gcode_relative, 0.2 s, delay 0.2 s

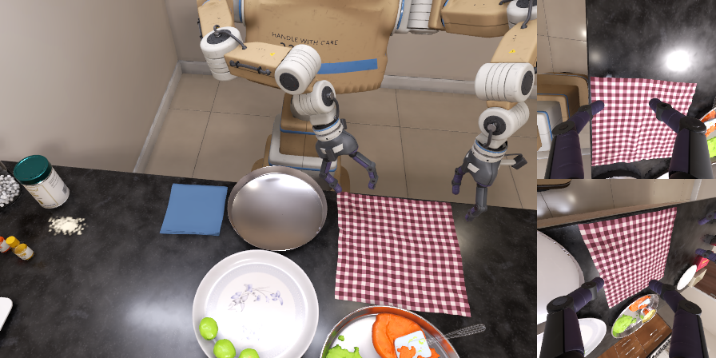R 489 116 133, 29 48 -83, 14 84 53, 65, tips 0 -41 146, 0 41 146. L 491 372 109, 16 4 -99, 98 13 17, 65, tips 0 41 146, 0 -41 147. Camera 1024 -19 867, -58 -7 -81, -11 99 0

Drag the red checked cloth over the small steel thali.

T1 G91 G1 X16.8 Y2.7 Z-9.3 A6.8 B11.7 C-15.0 S65.4
T2 G91 G1 X17.0 Y2.2 Z-4.3 A-9.5 B-0.1 C1.3 S65.1
